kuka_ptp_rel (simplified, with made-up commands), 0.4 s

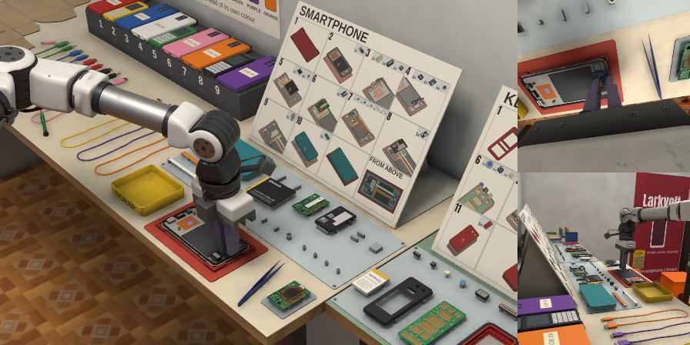R joints -36 91 99 116 96 81 115, 661 -163 28, 6 0 -100, -26 -97 -1, 12. Torso joints 627. Camera -232 -897 949, 67 49 -56, 57 -82 -5

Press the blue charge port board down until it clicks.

PTP_REL {A1 1.61, A2 -0.87, A3 -0.41, A4 -3.01, A5 -3.01, A6 0.83, A7 1.81}
